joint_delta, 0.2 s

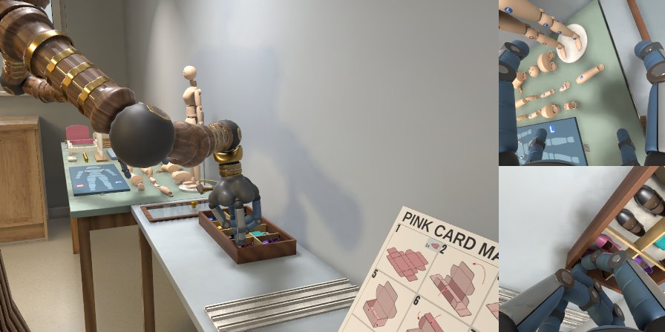R joints 51 57 -105 105 46 -88 66, 613 -198 53, 11 -11 -99, 99 -10 12, 0, tips 0 35 114, 12 0 175, 1 -8 138, -3 -1 170. L joints 107 69 -129 144 8 -81 165, 447 467 180, 52 35 -78, 45 -89 -10, 195, tips 0 110 179, 110 0 179, 0 -110 179, -110 0 179. Torso joints 461. Base. Camera 278 -1301 500, 30 93 -21, 95 -31 0

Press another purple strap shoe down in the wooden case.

Rt500500507i485500490m499493490r485501508 B500500500
